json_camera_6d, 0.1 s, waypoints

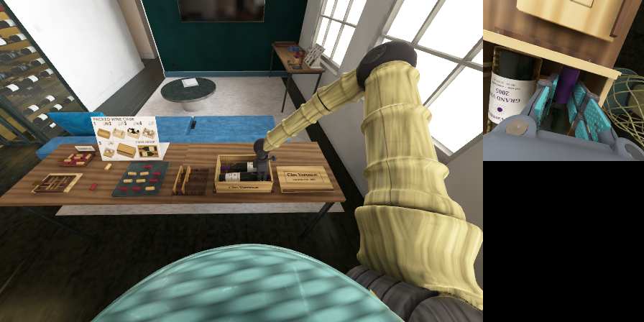R 119 87 948, 8 67 74, 1 74 -67, 29. Base. Head -10 47. Camera 843, 0 -68 -73
{"arm": {"position": [0.119, 0.087, 0.948], "rotation": [0.997, -0.059, -0.055, 0.007, 0.741, -0.672], "gripper": 0.029}, "base": [0.000, 0.000, 0.000], "head": [-0.176, 0.821]}

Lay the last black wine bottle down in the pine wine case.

{"arm": {"position": [0.120, 0.093, 0.954], "rotation": [0.999, -0.040, -0.022, 0.015, 0.743, -0.669], "gripper": 0.000}, "base": [0.000, 0.000, 0.001], "head": [-0.178, 0.822]}
